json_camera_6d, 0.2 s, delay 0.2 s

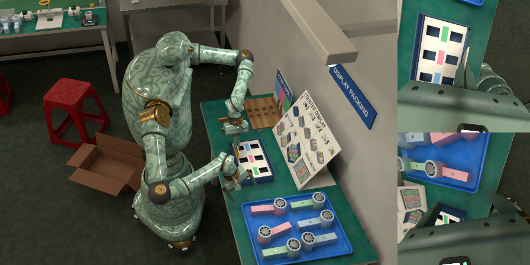R 196 256 1665, 44 64 63, -79 61 -6, 110. L 183 65 1825, 9 91 40, -98 14 -10, 2. Base. Camera 1489, -2 -70 -71
{"right": {"position": [0.196, 0.256, 1.665], "rotation": [0.423, 0.469, -0.775, -0.791, 0.609, -0.063], "gripper": 0.110}, "left": {"position": [0.183, 0.065, 1.825], "rotation": [0.152, 0.389, -0.909, -0.984, 0.142, -0.104], "gripper": 0.002}, "base": [0.000, 0.000, 0.000]}

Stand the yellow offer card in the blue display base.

{"right": {"position": [0.196, 0.256, 1.666], "rotation": [0.423, 0.469, -0.775, -0.791, 0.609, -0.063], "gripper": 0.110}, "left": {"position": [0.184, 0.084, 1.830], "rotation": [0.153, 0.389, -0.909, -0.984, 0.142, -0.104], "gripper": 0.000}, "base": [0.000, 0.000, 0.000]}
